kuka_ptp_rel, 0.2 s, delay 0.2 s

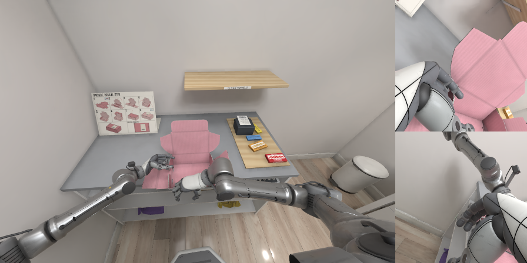R joints 27 40 -62 131 50 -53 -1, 379 12 53, -8 21 -98, 14 97 19, 56, tips 13 15 134, 25 87 135, 6 87 135, -12 88 131. L joints 18 47 -49 110 70 -11 69, 560 80 85, -7 -99 -14, -97 4 24, 30, tips 13 -18 134, 17 -83 136, 7 -47 80, -11 -43 71. Torso joints 776. Base. Head -7 42. Camera 137 -9 681, 73 -9 -68, -12 -99 0

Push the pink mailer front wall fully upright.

R: PTP_REL {A1 1.28, A2 -0.91, A3 -0.14, A4 -1.09, A5 -2.61, A6 -1.70, A7 0.40}
R: GRIP(56.8)
L: PTP_REL {A1 -1.59, A2 -0.17, A3 1.00, A4 1.00, A5 -0.81, A6 -1.30, A7 0.68}
L: GRIP(30.1)
